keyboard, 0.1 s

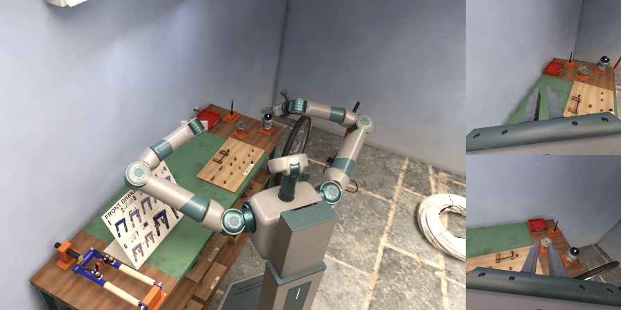R 250 1250 1809, -54 56 63, 77 1 64, 22. L -125 1247 1648, -8 56 82, 99 0 10, 17. Base. Camera 1568, 4 66 75, 100 -6 0

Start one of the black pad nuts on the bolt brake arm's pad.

R> a1 r1 s1 L> a1 s1 B 0 1 0.0
